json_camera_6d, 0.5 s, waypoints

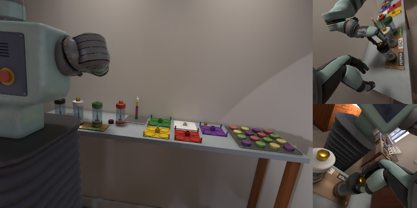R -543 -44 979, -8 97 24, -30 21 -93, 17, tips 13 22 105, 20 52 106, 6 52 106. L -685 -95 974, -8 97 24, -72 11 -69, 33, tips 13 -17 104, 20 -62 105, 6 -62 105. Base. Camera 1244, 8 -97 -24
{"right": {"position": [-0.543, -0.044, 0.979], "rotation": [0.952, 0.148, -0.269, -0.296, 0.209, -0.932], "gripper": 0.017, "thumb": [0.013, 0.022, 0.105], "index": [0.020, 0.052, 0.106], "middle": [0.006, 0.052, 0.106]}, "left": {"position": [-0.685, -0.095, 0.974], "rotation": [0.694, 0.224, -0.684, -0.716, 0.111, -0.689], "gripper": 0.033, "thumb": [0.013, -0.017, 0.104], "index": [0.020, -0.062, 0.105], "middle": [0.006, -0.062, 0.105]}, "base": [0.000, 0.000, 0.000]}

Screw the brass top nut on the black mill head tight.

{"right": {"position": [-0.543, -0.043, 0.980], "rotation": [0.736, 0.218, -0.641, -0.672, 0.128, -0.729], "gripper": 0.000, "thumb": [0.014, 0.037, 0.101], "index": [0.019, 0.046, 0.104], "middle": [0.005, 0.047, 0.103]}, "left": {"position": [-0.685, -0.095, 0.974], "rotation": [0.694, 0.224, -0.684, -0.716, 0.111, -0.689], "gripper": 0.032, "thumb": [0.013, -0.016, 0.105], "index": [0.020, -0.062, 0.105], "middle": [0.006, -0.063, 0.105]}, "base": [0.000, 0.000, 0.000]}
